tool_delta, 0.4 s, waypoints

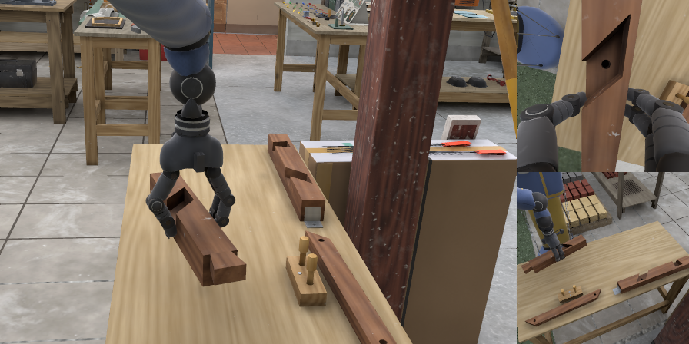R -95 503 988, 0 100 1, 92 0 39, 51, tips 0 -37 176, 15 37 178, -15 37 178. Base. Camera 644, 2 37 93, 100 -6 0

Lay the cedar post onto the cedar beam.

R501501499500500500485t500531489i500474493m500474493 B565576608
